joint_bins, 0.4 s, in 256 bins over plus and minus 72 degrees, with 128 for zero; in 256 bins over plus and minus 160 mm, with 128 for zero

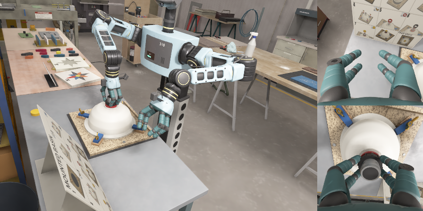R joints 111 5 -115 85 -66 70 167, 454 36 154, 0 0 -100, 10 100 0, 39, tips 19 -27 130, 19 28 131, -19 28 131, -19 -26 131. L joints -36 103 36 111 -102 52 -55, 555 383 231, 61 -1 -79, -1 -100 0, 38, tips 18 27 131, 19 -27 131, -19 -27 131, -19 27 130. Torso joints 772. Base. Camera 1048 807 712, -68 -54 -50, -67 73 13

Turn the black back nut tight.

126 129 131 128 125 130 102 98 129 100 139 128 168 148 128 167 149 128 89 149 128 128 128 128 128 128 128 86 128 128 128 128 128 128 128 128 128 128 128 128 128 128 128 128
